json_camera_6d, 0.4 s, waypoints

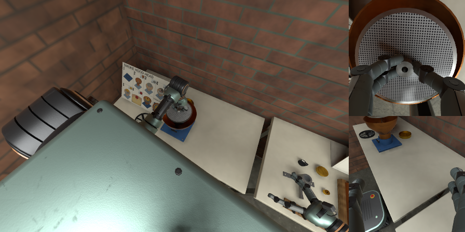R 473 305 560, -44 -44 78, 86 -47 22, 126, tips 0 -75 146, 12 74 147, -12 74 147. L 31 -44 800, 4 40 92, 90 39 -21, 14, tips 0 15 145, 12 -13 146, -12 -18 146. Base. Camera 916, 0 -49 -87
{"right": {"position": [0.473, 0.305, 0.560], "rotation": [-0.268, -0.767, -0.583, 0.856, -0.467, 0.221], "gripper": 0.126, "thumb": [0.000, -0.075, 0.146], "index": [0.012, 0.074, 0.147], "middle": [-0.012, 0.074, 0.147]}, "left": {"position": [0.031, -0.044, 0.800], "rotation": [0.443, -0.829, 0.342, 0.896, 0.391, -0.212], "gripper": 0.014, "thumb": [0.000, 0.015, 0.145], "index": [0.012, -0.013, 0.146], "middle": [-0.012, -0.018, 0.146]}, "base": [0.000, 0.000, 0.000]}

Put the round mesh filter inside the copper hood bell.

{"right": {"position": [0.473, 0.305, 0.560], "rotation": [-0.269, -0.766, -0.583, 0.856, -0.468, 0.220], "gripper": 0.126, "thumb": [0.000, -0.075, 0.146], "index": [0.012, 0.074, 0.147], "middle": [-0.012, 0.074, 0.147]}, "left": {"position": [0.031, -0.040, 0.805], "rotation": [0.443, -0.829, 0.342, 0.896, 0.392, -0.211], "gripper": 0.000, "thumb": [0.000, -0.005, 0.135], "index": [0.012, -0.002, 0.142], "middle": [-0.012, 0.004, 0.137]}, "base": [0.000, 0.000, 0.000]}
